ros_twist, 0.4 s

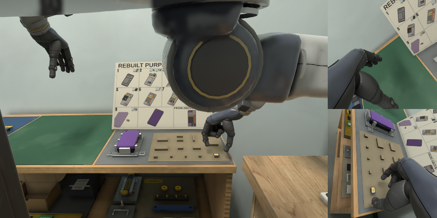R 422 -297 41, 1 2 -100, 52 86 3, 28, tips 15 18 125, 15 78 126, 6 43 74, -10 40 66, -22 39 59. L 490 189 271, 0 0 -100, -100 0 0, 96, tips 15 12 123, 21 -106 124, 4 -106 125, -13 -107 122, -28 -104 102. Base. Camera -192 -174 362, 95 6 -31, 5 -100 -3

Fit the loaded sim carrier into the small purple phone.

right_twist: {linear: {x: -0.002, y: -0.004, z: -0.001}, angular: {x: -0.02, y: 0.01, z: -0.71}}
right_gripper: {position: 0.005}
right_thumb: {thumb_x: 0.002, thumb_y: 0.042, thumb_z: -0.011}
right_index: {index_x: 0.004, index_y: -0.048, index_z: -0.011}
right_middle: {middle_x: 0.000, middle_y: 0.000, middle_z: 0.000}
right_ring: {ring_x: 0.000, ring_y: 0.000, ring_z: -0.003}
right_little: {little_x: 0.000, little_y: 0.000, little_z: 0.000}
left_twist: {linear: {x: 0.000, y: 0.000, z: 0.000}, angular: {x: 0.00, y: 0.00, z: 0.00}}
left_gripper: {position: 0.096}
left_thumb: {thumb_x: 0.000, thumb_y: 0.000, thumb_z: 0.000}
left_index: {index_x: 0.000, index_y: 0.000, index_z: 0.000}
left_middle: {middle_x: 0.000, middle_y: 0.000, middle_z: 0.000}
left_ring: {ring_x: 0.000, ring_y: 0.000, ring_z: 0.000}
left_little: {little_x: 0.000, little_y: 0.000, little_z: 0.000}
cmd_vel: {linear: {x: 0.000, y: 0.000}, angular: {z: 0.000}}
